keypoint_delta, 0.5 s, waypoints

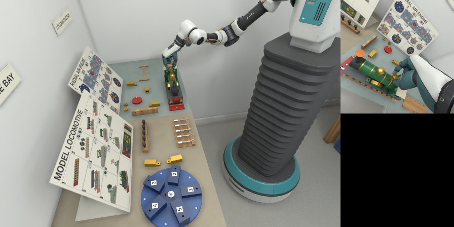R -39 545 973, 0 100 0, -99 0 -12, 2, tips 8 34 125, 22 57 126, 7 45 69, -10 41 62, -22 41 55. Base. Camera 1553, -5 67 74, 100 8 0

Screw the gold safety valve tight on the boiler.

R500500500497500500506500501t509498499i494503500m500500499r500500500l500500500 B500500500
